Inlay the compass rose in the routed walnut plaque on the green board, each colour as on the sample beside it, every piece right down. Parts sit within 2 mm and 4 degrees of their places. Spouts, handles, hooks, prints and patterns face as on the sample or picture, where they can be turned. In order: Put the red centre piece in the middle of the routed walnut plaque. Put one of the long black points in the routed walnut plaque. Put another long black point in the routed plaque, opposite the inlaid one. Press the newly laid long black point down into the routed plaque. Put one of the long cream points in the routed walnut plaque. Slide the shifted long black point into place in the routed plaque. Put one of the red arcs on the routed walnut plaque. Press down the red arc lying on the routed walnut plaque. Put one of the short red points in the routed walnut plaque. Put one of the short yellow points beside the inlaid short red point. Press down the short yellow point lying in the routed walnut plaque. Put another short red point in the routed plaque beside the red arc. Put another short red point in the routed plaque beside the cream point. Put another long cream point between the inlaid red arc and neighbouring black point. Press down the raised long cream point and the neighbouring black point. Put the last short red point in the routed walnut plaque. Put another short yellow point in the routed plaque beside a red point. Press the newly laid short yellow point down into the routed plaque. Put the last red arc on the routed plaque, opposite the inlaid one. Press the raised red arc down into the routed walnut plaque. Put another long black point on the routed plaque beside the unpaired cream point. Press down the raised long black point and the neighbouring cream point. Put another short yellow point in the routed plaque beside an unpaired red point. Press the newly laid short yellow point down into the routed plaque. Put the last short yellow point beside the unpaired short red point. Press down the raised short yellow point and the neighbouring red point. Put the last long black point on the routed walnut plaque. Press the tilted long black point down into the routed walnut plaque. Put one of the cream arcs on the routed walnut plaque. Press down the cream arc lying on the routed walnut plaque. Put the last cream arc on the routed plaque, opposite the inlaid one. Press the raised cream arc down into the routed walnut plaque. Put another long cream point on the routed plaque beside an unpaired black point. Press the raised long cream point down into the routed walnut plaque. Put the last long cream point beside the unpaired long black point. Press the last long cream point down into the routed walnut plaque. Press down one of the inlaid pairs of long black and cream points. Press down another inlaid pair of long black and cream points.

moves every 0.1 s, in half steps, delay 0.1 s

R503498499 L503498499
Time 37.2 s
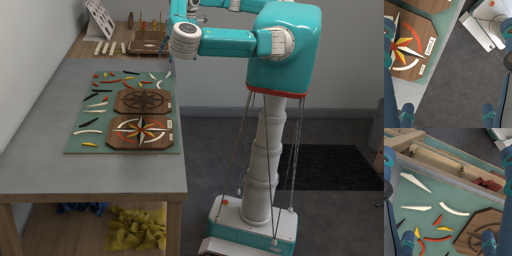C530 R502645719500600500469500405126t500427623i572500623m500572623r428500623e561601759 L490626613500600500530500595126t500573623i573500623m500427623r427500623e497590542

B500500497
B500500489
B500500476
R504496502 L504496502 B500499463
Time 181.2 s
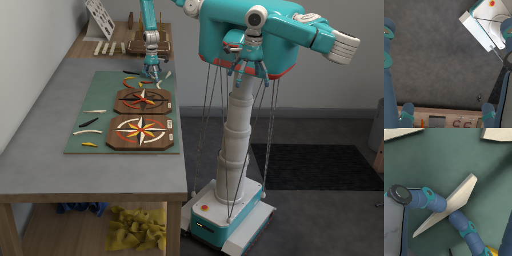C530 R454696720501600497407499462009t500489611i592500612m500511611r409500613e447576749 L554626559500600500418500558126t500573623i573500623m500427623r427500623e623590544

Ri497500503r503500502
R499496502
R500488500i499500501r503500502
R501478498
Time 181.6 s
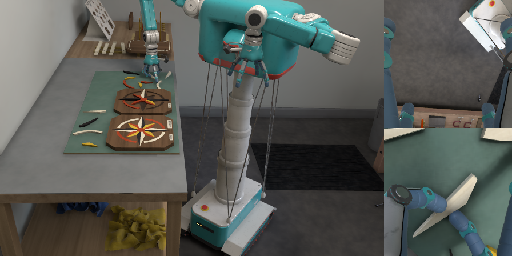C530 R454696720501600497407499462009t500489611i590500614m500511611r412500615e447576749 L554626559500600500418500558126t500573623i573500623m500427623r427500623e623590544

R499468493499498502500
R496464487498494499500
R493466470498486499500
R490470453500480500500
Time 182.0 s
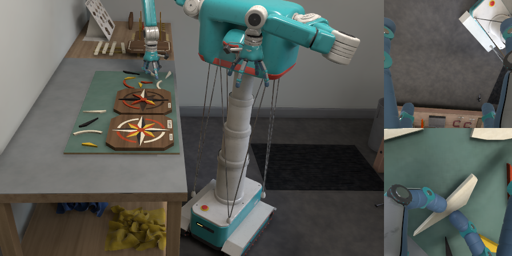C530 R453690719501600496408499460009t500489611i589500614m500511611r414500617e450570750 L554626559500600500418500558126t500573623i573500623m500427623r427500623e623590544

R485480436500474500500
R482492424499468497500
R480498419499466497500
R481500421499466497500
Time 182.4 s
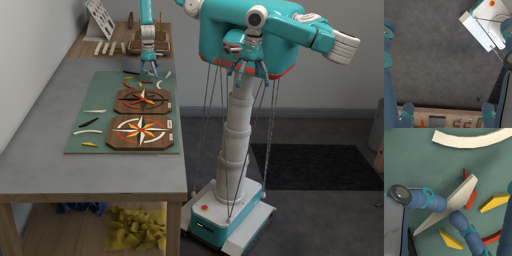C530 R451686705502600496418500443009t500489611i589500614m500511611r414500617e448573748 L554626559499600500418500558126t500573623i573500623m500427623r427500623e623590544

R482500419500466500500
R480498419500466500500e463548462
R480498419498466499500
R480498419498466499500
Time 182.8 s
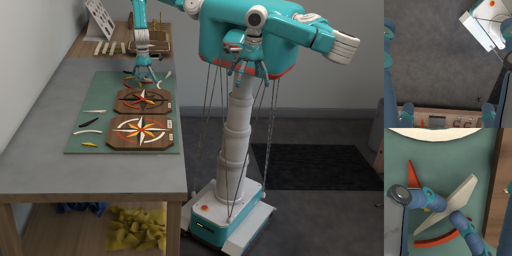C530 R447686687505600498435501424009t500489611i589500614m500511611r414500617e440584742 L554626559499600500418500558126t500573623i573500623m500427623r427500623e623590544

R483498422501468498500
R481498421500468500500
R482498419500466500500
R482498419501466498500
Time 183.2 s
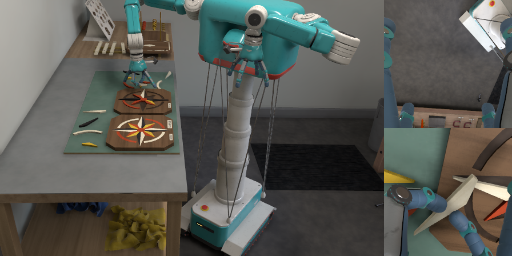C530 R443686669506600499456502410009t500489611i589500614m500511611r414500617e434594730 L554626559499600500418500558126t500573623i573500623m500427623r427500623e623590544

R482498419501466498500
R481498421500466500500
R483498431500470500500
R487498442500476500500
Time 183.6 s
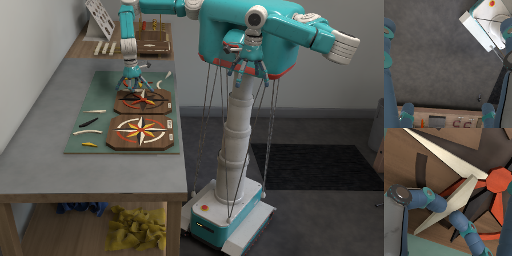C530 R439686651508600502482503402009t500489611i589500614m500511611r414500617e430602715 L553626559499600500418500558126t500573623i573500623m500427623r427500623e623590544

R491500455500482500500
R496504469500486500500
R497510483499492502500
R498514495
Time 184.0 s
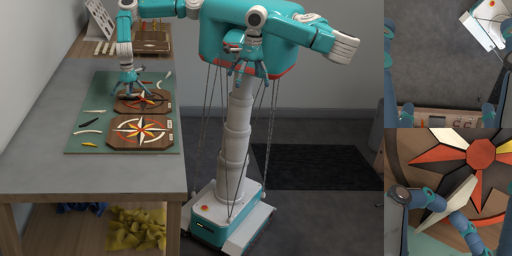C530 R437687640508600503497504400009t500489611i589500614m500511611r414500617e429606705 L553626559500600500418500558126t500573623i573500623m500427623r427500623e623590544

R500508500500500500500
hold
hold
hold
